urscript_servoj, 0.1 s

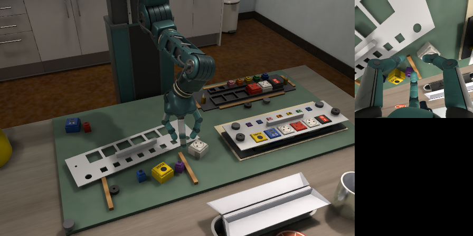R joints -7 -7 94 -21 -111 -32, 314 -8 824, 17 2 -98, 78 61 15, 45, tips 0 -31 152, 27 15 153, -27 16 153. Torso joints 821. Base. Camera 984 -298 1457, -74 30 -61, 38 93 -1
servoj([-0.1175, -0.1260, 1.6372, -0.3600, -1.9349, -0.5671])
rq_move(177)
set_thumb([0.000, -0.031, 0.152])
set_index([0.027, 0.015, 0.153])
set_middle([-0.027, 0.016, 0.153])
set_torso([0.821])
set_base([0.000, 0.000, 0.0000])

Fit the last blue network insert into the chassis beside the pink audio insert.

servoj([0.0578, -0.0192, 1.5077, -0.5610, -1.8257, -0.9340])
rq_move(176)
set_index([0.026, 0.015, 0.152])
set_base([0.000, 0.000, -0.0003])
